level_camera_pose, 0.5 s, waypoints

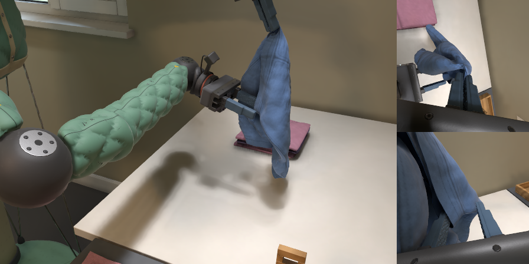R 133 377 815, 82 23 -53, -54 -1 -84, 44. L 158 187 841, 42 91 -7, 58 -33 -75, 3. Base. Camera 622, 0 47 88, 100 0 0
R533594454582523447446499416044 L540547460542591493558467425003 B500500500

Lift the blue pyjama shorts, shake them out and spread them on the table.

R535595455582523447446500416005 L540547460542591493558467425000
